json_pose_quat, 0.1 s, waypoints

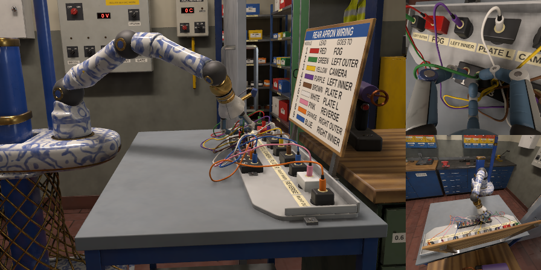R 692 -182 921, 39 42 -82, -22 -82 -53, 24, tips 0 -20 133, 17 10 133, -17 9 133. Base. Camera 510 -1460 1203, 3 97 -22, 100 -4 -3
{"arm": {"position": [0.692, -0.182, 0.921], "rotation": [0.252, -0.940, 0.161, -0.165], "gripper": 0.024, "thumb": [0.000, -0.020, 0.133], "index": [0.017, 0.010, 0.133], "middle": [-0.017, 0.009, 0.133]}, "base": [0.000, 0.000, 0.000]}

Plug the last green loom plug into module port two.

{"arm": {"position": [0.672, -0.196, 0.938], "rotation": [0.255, -0.939, 0.162, -0.164], "gripper": 0.025, "index": [0.017, 0.010, 0.132], "middle": [-0.017, 0.009, 0.132]}, "base": [0.000, 0.000, 0.001]}
